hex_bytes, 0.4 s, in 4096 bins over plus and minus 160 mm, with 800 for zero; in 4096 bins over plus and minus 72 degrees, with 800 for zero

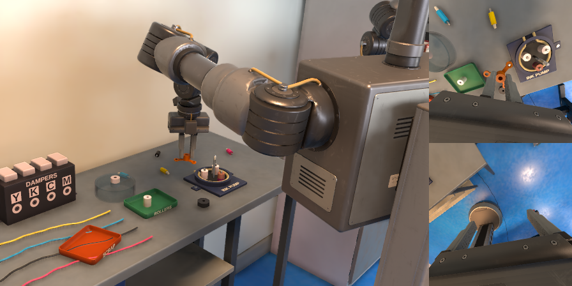R 479 451 1414, 0 100 0, 87 0 50, 110. L -36 584 1334, 0 100 0, 98 0 21, 20. Base. Camera 700, 3 38 93, 100 -8 0

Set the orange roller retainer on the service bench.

800800800800800800000760692B7B7FE804800DFE800800800
